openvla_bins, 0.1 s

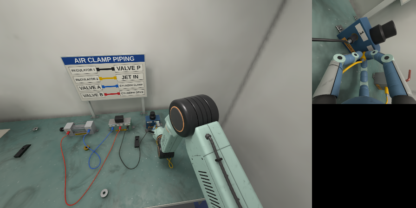R 8 150 829, -16 -35 92, 83 -56 -6, 9, tips 0 -13 146, 11 5 145, -11 6 146. Base. Head -7 38. Camera 1522, 0 -79 -61

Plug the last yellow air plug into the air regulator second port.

128 129 127 128 128 128 22 128 126 129 130 129 128 127 129 128 128 128 128 128 128
